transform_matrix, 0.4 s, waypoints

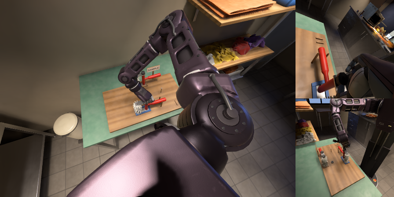R 330 -218 158, 0 1 -100, -93 -37 0, 21, tips 13 16 91, 14 62 92, 5 37 62, -8 34 56, -18 33 50. Base. Head -39 62. Camera 101 -44 711, 37 -30 -88, -64 -77 0
matrix: 0.368 -0.930 0.002 0.330 -0.930 -0.368 0.005 -0.218 -0.004 -0.004 -1.000 0.158; gripper: 0.021; thumb: 0.013 0.016 0.091; index: 0.014 0.062 0.092; middle: 0.005 0.037 0.062; ring: -0.008 0.034 0.056; little: -0.018 0.033 0.050
base: 0.000 0.000 0.000
head: -0.688 1.075

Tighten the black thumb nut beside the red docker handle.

matrix: 0.819 -0.574 0.000 0.329 -0.574 -0.819 0.000 -0.219 0.000 0.000 -1.000 0.150; index: 0.014 0.062 0.091; ring: -0.008 0.034 0.055
